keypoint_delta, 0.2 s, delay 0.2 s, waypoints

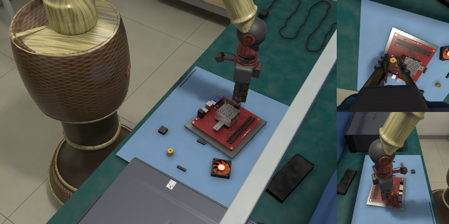R 228 909 833, 1 100 0, -31 0 -95, 25. Camera 997, 0 76 65, 100 0 0

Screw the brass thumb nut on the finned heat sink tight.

R501500500474500502522500500
